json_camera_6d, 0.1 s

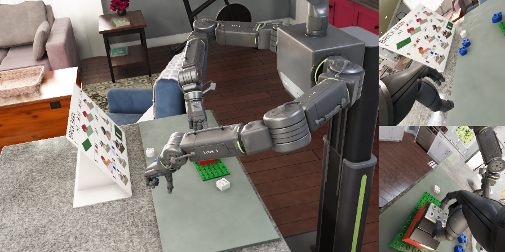R 46 25 1422, 10 86 50, 14 48 -86, 16, tips 14 19 91, 20 57 93, 5 38 53, -8 36 47, -19 35 43. L -83 184 1226, 9 86 50, 80 23 -55, 45, tips 13 -11 105, 20 -68 105, 5 -68 105, -9 -34 55, -18 -33 50. Base. Camera 853, -9 -86 -50
{"right": {"position": [0.046, 0.025, 1.422], "rotation": [0.986, -0.152, 0.073, 0.138, 0.483, -0.865], "gripper": 0.016, "thumb": [0.014, 0.019, 0.091], "index": [0.020, 0.057, 0.093], "middle": [0.005, 0.038, 0.053], "ring": [-0.008, 0.036, 0.047], "little": [-0.019, 0.035, 0.043]}, "left": {"position": [-0.083, 0.184, 1.226], "rotation": [0.588, -0.454, 0.670, 0.803, 0.232, -0.548], "gripper": 0.045, "thumb": [0.013, -0.011, 0.105], "index": [0.020, -0.068, 0.105], "middle": [0.005, -0.068, 0.105], "ring": [-0.009, -0.034, 0.055], "little": [-0.018, -0.033, 0.050]}, "base": [0.000, 0.000, 0.000]}

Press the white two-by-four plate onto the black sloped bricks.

{"right": {"position": [0.046, 0.026, 1.423], "rotation": [0.983, -0.161, 0.088, 0.156, 0.480, -0.863], "gripper": 0.015, "thumb": [0.014, 0.018, 0.092], "index": [0.014, 0.058, 0.093], "middle": [0.005, 0.038, 0.053], "ring": [-0.008, 0.036, 0.047], "little": [-0.018, 0.035, 0.043]}, "left": {"position": [-0.084, 0.185, 1.225], "rotation": [0.588, -0.454, 0.669, 0.804, 0.232, -0.548], "gripper": 0.045, "thumb": [0.013, -0.010, 0.105], "index": [0.020, -0.069, 0.105], "middle": [0.005, -0.068, 0.105], "ring": [-0.009, -0.034, 0.055], "little": [-0.017, -0.033, 0.050]}, "base": [0.000, 0.000, 0.000]}
